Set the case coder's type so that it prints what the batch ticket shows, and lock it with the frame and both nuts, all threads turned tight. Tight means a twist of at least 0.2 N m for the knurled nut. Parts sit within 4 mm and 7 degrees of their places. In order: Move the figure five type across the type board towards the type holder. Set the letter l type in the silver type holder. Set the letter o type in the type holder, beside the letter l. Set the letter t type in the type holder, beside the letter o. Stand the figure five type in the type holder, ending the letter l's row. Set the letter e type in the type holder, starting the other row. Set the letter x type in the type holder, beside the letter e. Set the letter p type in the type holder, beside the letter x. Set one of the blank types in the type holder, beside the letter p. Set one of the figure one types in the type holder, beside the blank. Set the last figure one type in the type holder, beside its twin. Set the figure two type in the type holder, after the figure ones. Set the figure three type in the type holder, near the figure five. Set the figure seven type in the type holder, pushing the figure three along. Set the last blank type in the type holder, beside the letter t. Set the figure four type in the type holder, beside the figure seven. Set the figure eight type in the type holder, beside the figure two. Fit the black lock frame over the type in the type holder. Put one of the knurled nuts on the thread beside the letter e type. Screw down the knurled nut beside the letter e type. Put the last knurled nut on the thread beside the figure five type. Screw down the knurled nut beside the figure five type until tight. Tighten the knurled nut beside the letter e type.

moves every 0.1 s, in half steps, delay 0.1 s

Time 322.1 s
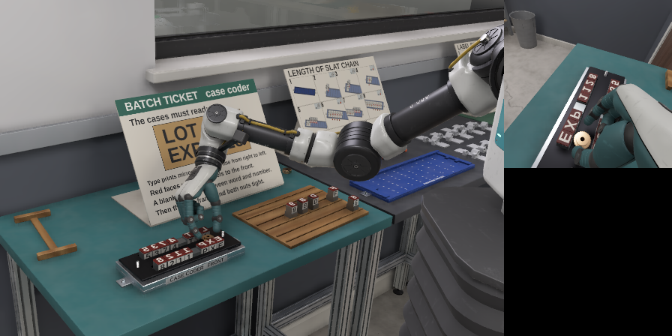C523 R482643517531588465424500434019t515523625i515570626m507544574r490540566l478539559e559597525

R503508497
R503506497
R503504499
R501502498
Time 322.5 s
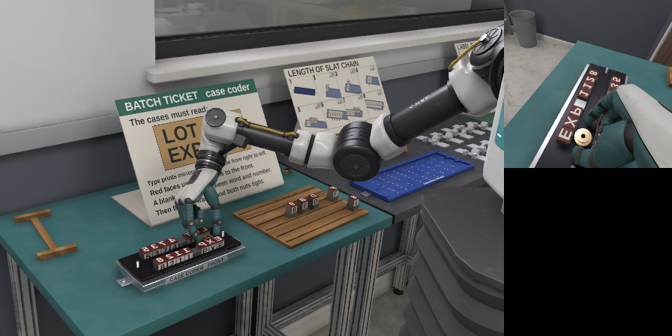C523 R482645517531588465425500434019t515523625i515570626m507544574r490540566l478539559e559597524

hold
hold
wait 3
R505498498t500506500i500494500
hold
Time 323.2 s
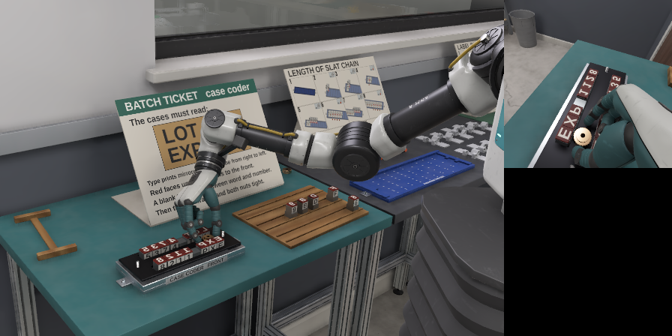C523 R482645517531588465424500434019t515523625i515570626m507544574r490540566l478539559e558597524

Rt500506500i500494500
Rt500506500i501494500
Rt500504499i501495499
Rt500509497i501490497m500500498r500500498l501501498
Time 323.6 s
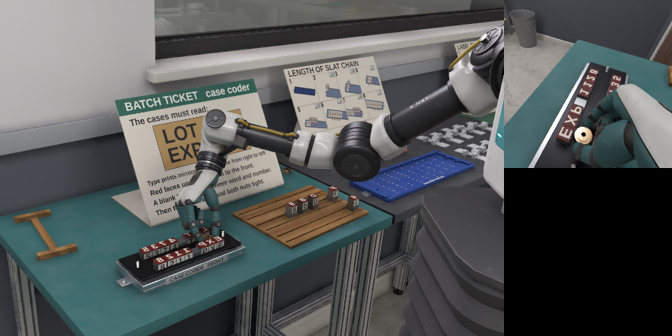C523 R482645517531588465424500434012t515528625i515565626m507544574r490540566l478539559e559597524

Rt501515495i502485495m500500497r500500497
Rt500511497i501490497m500500497r500500497l501501497
Rt500507498i501494498m500500497r500500497
Rm500500497r500500497l500500498
Rm500500497r500500497l500500498
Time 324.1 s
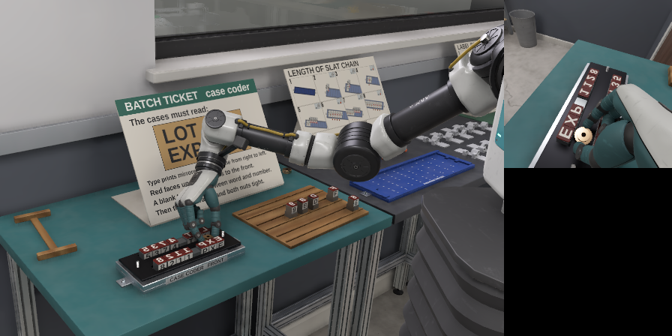C523 R482646517531588465424500434011t516528624i515564625m507544568r490540561l479540555e559597524

Rm500500497r500500497l500500498
hold
R503494499m500500498r500501498l500501498
R503492499
R503490497
R502488496
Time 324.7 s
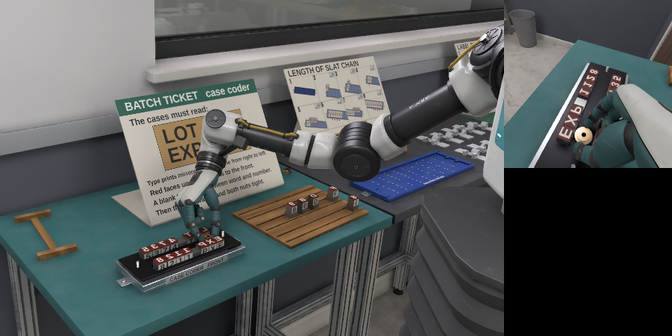C523 R482645517531588465424500434011t515528624i515564625m507544566r490541558l478541552e559597524

R502486496
R501484498
R503482499
R503482499
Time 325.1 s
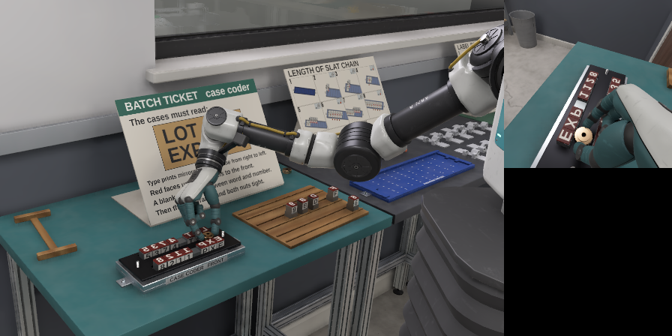C523 R482643517531588465424500434011t515528624i515564625m507544566r490541558l478541552e559597525

R503482499
R503482499
R503484499
hold
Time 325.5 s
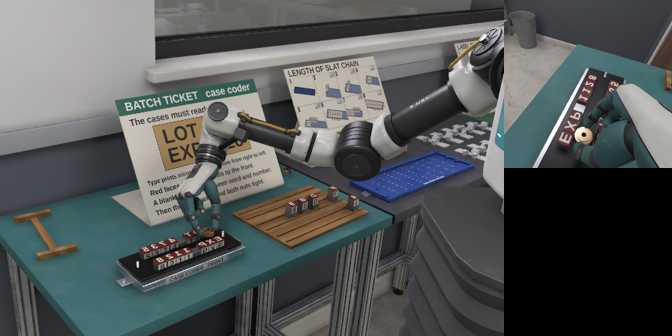C523 R482641517531588465424500434011t515528624i515564625m507544566r490541558l478541552e559597526

hold
hold
R505496504503506503500
R508496512506510507500
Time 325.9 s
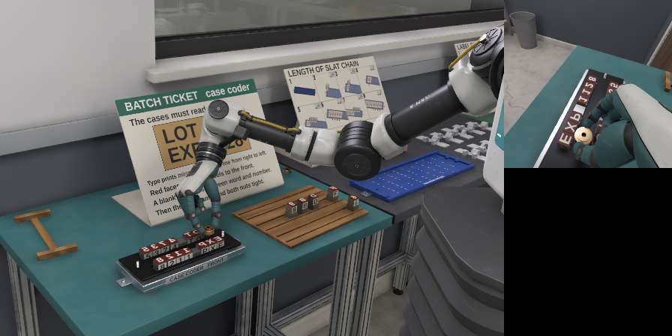C523 R482640517530589465424500435011t515528624i515564625m507544566r490541558l478541552e560597526

R513496521511514509500
R516494524515518511500
R520494530519522512500
R522496535522526516500
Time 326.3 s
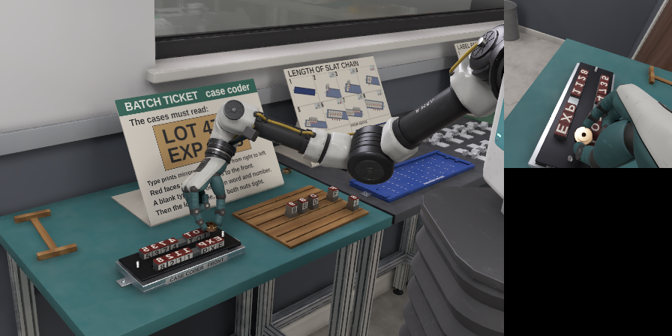C523 R484640522520594471417500445011t515528624i515564625m507544566r490541558l478541552e570602531

R521496537524526516500
R520498534526528515500
R517498531527526513500i501493498r500501500
R517498531528526512500
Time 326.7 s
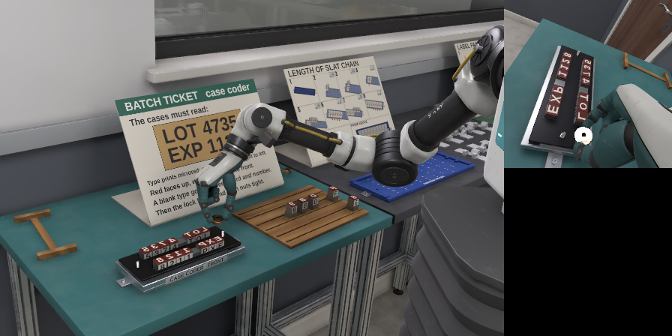C523 R488640530506599485408499461011t515528624i515564625m507544566r490541558l478541552e584605536

R514498530530526510500t501508498i501492498m500500499
R513500527531526509500t501507499i501494499
R510504524531526509500i501493498
R510504524532524507500t501509498i501491498r499501499
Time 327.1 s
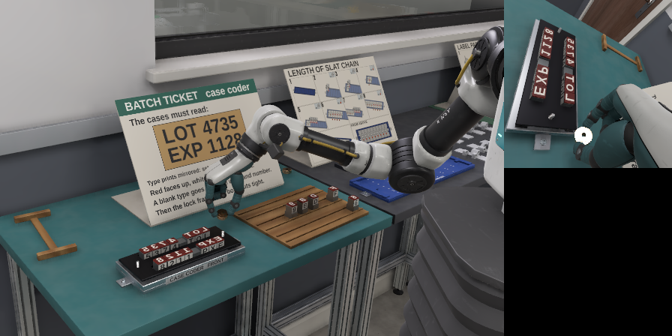C523 R489641537499600504403500477011t515528625i515564625m507544565r490542558l478541552e591609534

R507506520534524506500t501507498i501493498
R503506519534524506500t501509498i501492498l500500499
R500510515535522504500t501510497i502490497m500501499r500500499
R499512513536520502500t501512497i502489497
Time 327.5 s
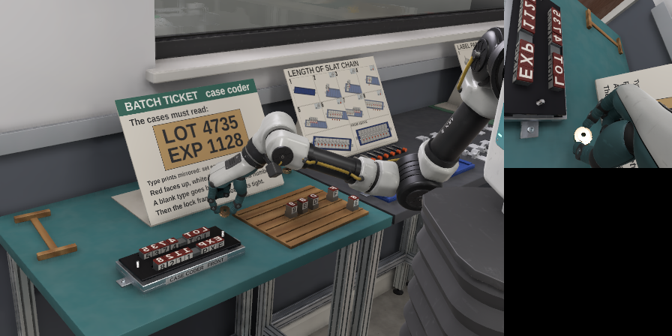C523 R490642542497596527400499493011t516528624i515564625m507545564r490543557l478541552e592615524

R496512509537520500500t501513496i502488496m500500499l500501499
R495514507538520498500t501514496i502486496r500501499
R494516504538518498500
R494518504538516496500t500507498m499500499
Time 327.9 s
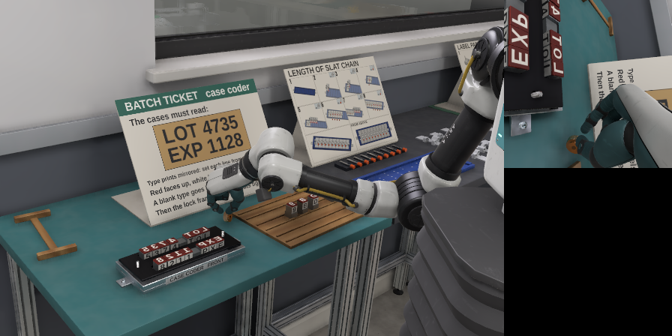C523 R489645545502587549400499506000t517540621i517552622m507545563r490543556l478542551e589619510

R497518503538514496500i500497499
R497512503534510497500t498495503i498505503m499499511r500497510l501497509
R498504499t499496503i499505503
Rt499498502i499502502m500500509
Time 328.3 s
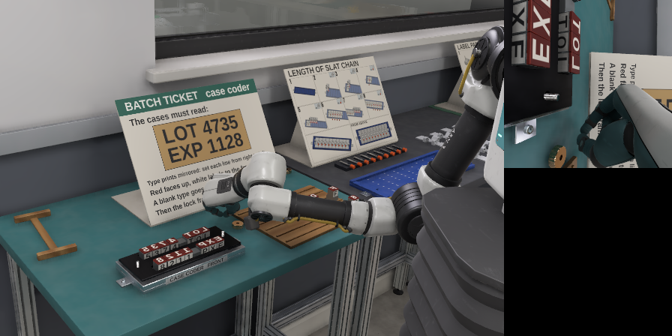C523 R489648546508575565401500513000t515537624i516556625m506543572r490540564l478539558e586620501

Rt500503501i500497501
Rt500504500
R501496498t500501500i500498500
R501480498t500484500i499516499
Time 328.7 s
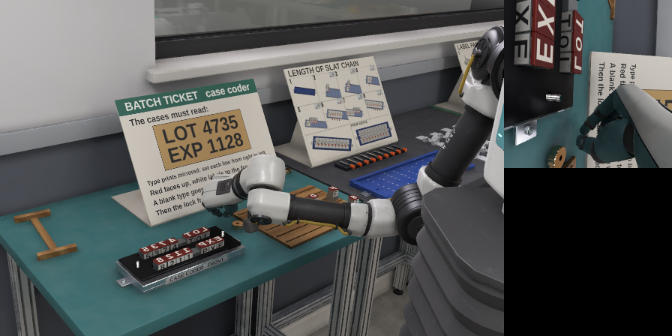C523 R489648546508575566401500513000t515539624i516554626m506544574r490540566l478539560e586620501

R501460498t500479500i499522500
R504444500491504501500i499518500
R512440503480512502500
R516452502467518506500
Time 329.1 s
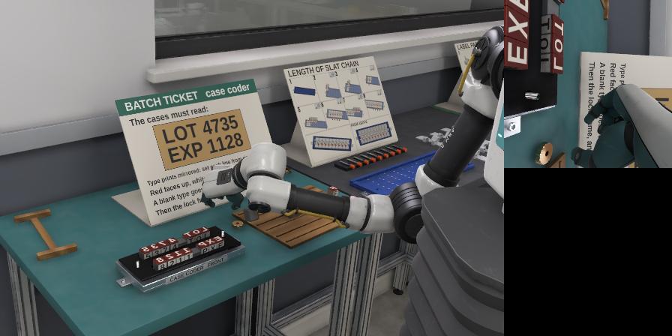C523 R490639546509579561401500516025t515519624i515575626m506544574r490540566l478539560e585619504

R520472504460522507500
R522488505457524510500
R524494506456524512500
R526498504457524515500
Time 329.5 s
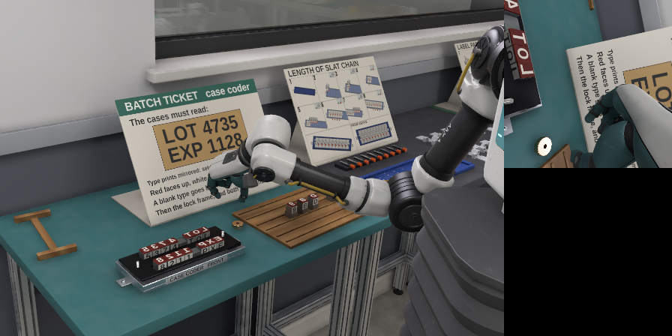C523 R494637547511593535405499531026t515518624i515575626m506544574r490540566l478539560e586617514

R526498504459522515500
R524504504463520515500
R520508504469518513500
R516520502474516511500
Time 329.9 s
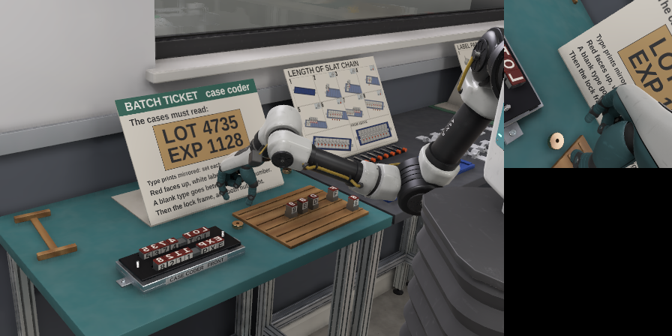C523 R498638547504599510410500544026t515518624i515575626m506544574r490540566l478539560e594614526

R512528503481512509500
R507524499489506506500
R503512499
hold
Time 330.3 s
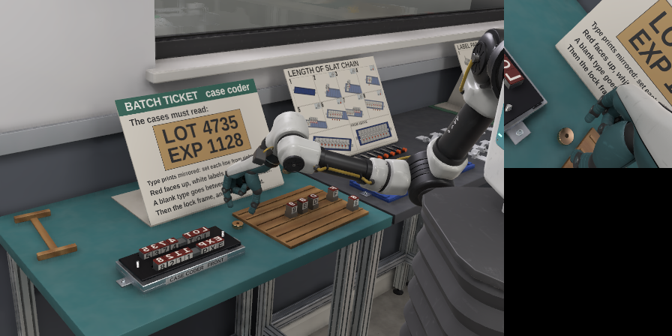C523 R499643547500600500413500549026t515518624i515575626m506544574r490540566l478539560e599613530

R501498498500500500500
hold
R498502495
R491516490
R489530485500502500500
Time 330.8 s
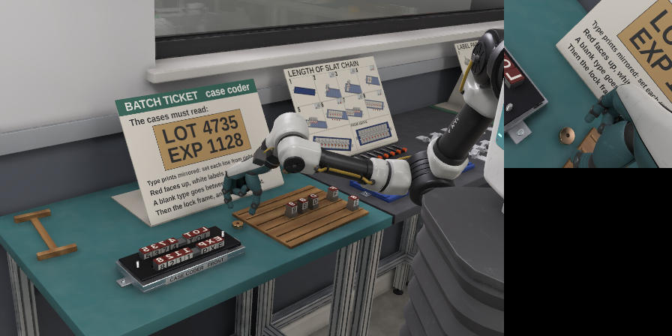C523 R499643547500600500413500549026t515518624i515575626m506544574r490540566l478539560e598614529

R493534486
R497530492
R499522497
R501516498
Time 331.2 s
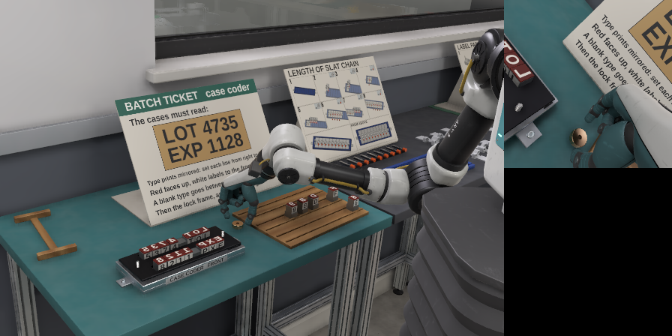C523 R498650545500600500413500549026t515518624i515575626m506544574r490540566l478539560e598616524

R500508500
R501504498
R501500498
hold
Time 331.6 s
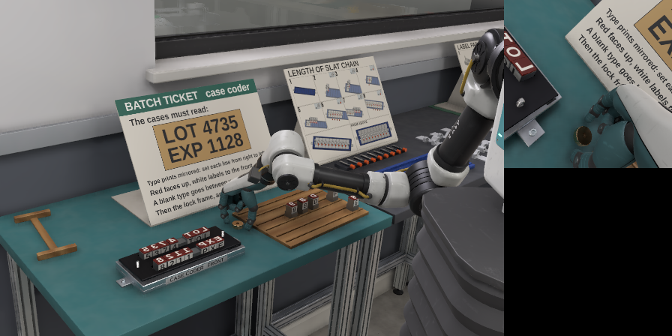C523 R498652545500600500413500549026t515518624i515575626m506544574r490540566l478539560e598616524

hold
Ri500500499
hold
hold
R498498499
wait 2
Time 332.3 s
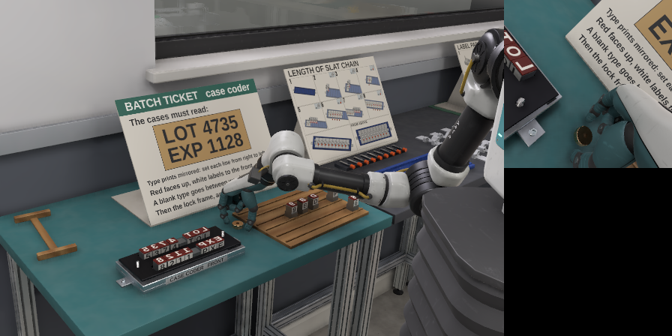C523 R497652545500600500413500549027t515518624i515575625m506544574r490540566l478539560e598616524

hold
Rt500505500i500496500
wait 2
Rt500504500i500497500
Rt500504500i500497500
